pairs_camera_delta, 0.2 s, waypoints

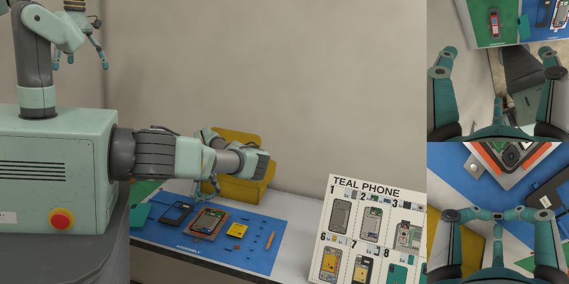R -44 213 1352, -7 94 33, -100 -9 4, 22, tips 0 -19 133, 16 9 133, -16 10 132. L -410 -237 1094, -8 94 33, 99 5 9, 142, tips 0 82 147, 71 -41 147, -71 -41 147. Base. Camera 666, 7 -94 -33

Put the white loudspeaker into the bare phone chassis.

R: position x=-1 y=+9 z=+4 rotation rx=+0.3 ry=-0.6 rz=+0.2 thumb thumb_x=+0 thumb_y=+0 thumb_z=+0 index index_x=+0 index_y=+0 index_z=+0 middle middle_x=+0 middle_y=+0 middle_z=+0 | L: position x=+0 y=+0 z=+0 | base forward=+0 left=+0 turn_left=+0.0
